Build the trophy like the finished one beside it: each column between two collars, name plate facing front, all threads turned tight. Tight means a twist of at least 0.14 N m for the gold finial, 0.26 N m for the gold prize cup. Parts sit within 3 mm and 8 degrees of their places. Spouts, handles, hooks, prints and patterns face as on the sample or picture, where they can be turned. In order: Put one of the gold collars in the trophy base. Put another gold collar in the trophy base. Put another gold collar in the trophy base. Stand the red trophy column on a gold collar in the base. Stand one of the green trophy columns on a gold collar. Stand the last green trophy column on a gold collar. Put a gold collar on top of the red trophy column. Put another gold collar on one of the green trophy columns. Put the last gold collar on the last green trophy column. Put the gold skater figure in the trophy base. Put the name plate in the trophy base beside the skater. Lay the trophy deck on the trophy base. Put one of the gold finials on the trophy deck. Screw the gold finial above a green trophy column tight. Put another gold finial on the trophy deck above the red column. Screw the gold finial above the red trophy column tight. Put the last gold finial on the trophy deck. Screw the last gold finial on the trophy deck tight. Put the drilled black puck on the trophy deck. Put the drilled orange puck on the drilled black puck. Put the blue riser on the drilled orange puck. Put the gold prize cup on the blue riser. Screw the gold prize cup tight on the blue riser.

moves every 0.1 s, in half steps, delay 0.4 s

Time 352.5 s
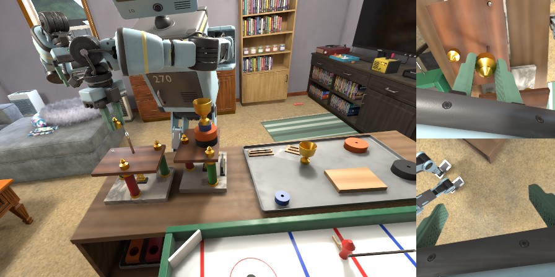C532 R371545448519596482435499424110e311539495 L419568385500600500540500592026e492525414

L498552500
L500526500
L500508500
hold
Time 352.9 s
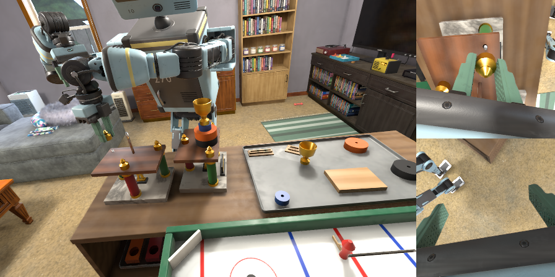C532 R370545448519596482435499424110e311539495 L407582389500600500531500595026e479530418

hold
L502512500
L502524500
L502526500
L502520500
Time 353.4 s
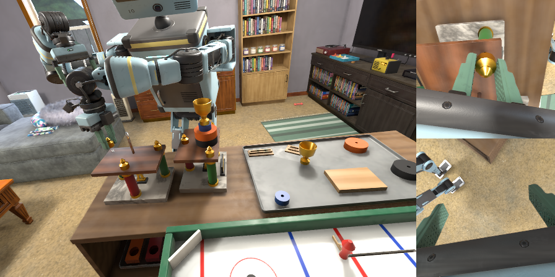C532 R370545448519596482435499424110e311539495 L407586389500600500531500595026e479534418

L500512500
L500504500500504500500
L500502500500522500500
L500502500500544500500
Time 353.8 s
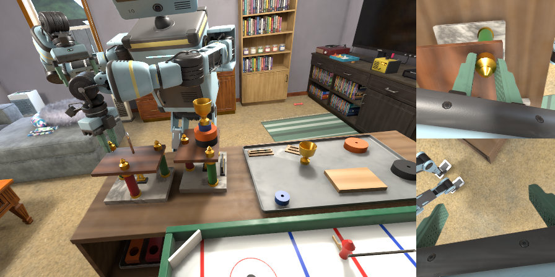C532 R370545448519596482435499424110e311539495 L408590389500600500531500595026e480537417

L500502500500572498500e498494504
L500502500500596498500
L500502500500606500500
L500502500502606500500
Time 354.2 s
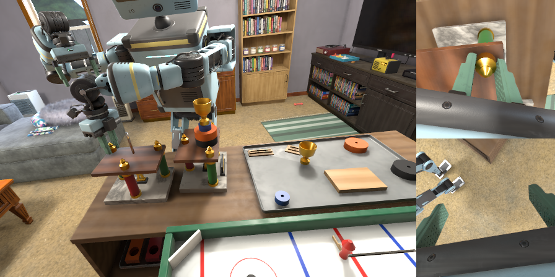C532 R370545448519596482435499424110e311539495 L408591389499600500537500593026e480537417

L500502500500606500500e498496498
L500502500500606500500
L500502500500606500500
L500502500500606500500
